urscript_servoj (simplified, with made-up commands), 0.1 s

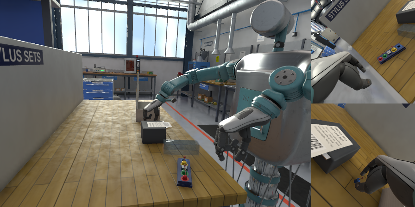R joints 68 67 -81 109 47 -51 50, 504 -318 36, 0 1 -100, 100 9 0, 14, tips 15 26 124, 16 67 125, 6 43 74. L joints 83 77 -83 139 54 -67 58, 404 263 137, 0 0 -100, -98 19 0, 15, tips 15 -26 124, 15 -68 125, 6 -44 74. Torso joints 357. Base. Camera 699 646 365, -22 -95 -21, -98 21 5
right: servoj([1.1874, 1.1670, -1.4141, 1.8978, 0.8178, -0.8837, 0.8712])
right: rq_move(218)
right: set_thumb([0.015, 0.026, 0.124])
right: set_index([0.016, 0.067, 0.125])
right: set_middle([0.006, 0.043, 0.074])
left: servoj([1.4573, 1.3410, -1.4542, 2.4185, 0.9456, -1.1681, 1.0046])
left: rq_move(215)
left: set_thumb([0.015, -0.026, 0.124])
left: set_index([0.015, -0.068, 0.125])
left: set_middle([0.006, -0.044, 0.074])
set_torso([0.357])
set_base([0.000, 0.000, 0.0000])

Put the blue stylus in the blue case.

right: servoj([1.1631, 1.1569, -1.4193, 1.8814, 0.7898, -0.8612, 0.8853])
right: rq_move(233)
right: set_thumb([0.015, 0.028, 0.123])
right: set_index([0.016, 0.064, 0.124])
right: set_middle([0.006, 0.044, 0.073])
left: rq_move(217)
left: set_middle([0.006, -0.043, 0.073])
set_base([0.000, 0.000, -0.0001])
